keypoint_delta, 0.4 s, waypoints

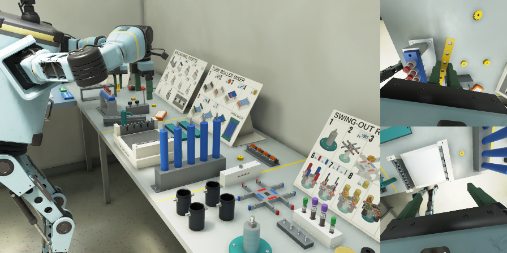R -174 415 1353, 0 100 0, 45 0 -89, 110. L -394 581 2000, 0 100 1, 99 0 15, 15. Base. Camera 1508, 0 38 93, 100 0 0

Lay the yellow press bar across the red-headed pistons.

R500500500500500500500500500 L481434445481499502515499495 B500500500
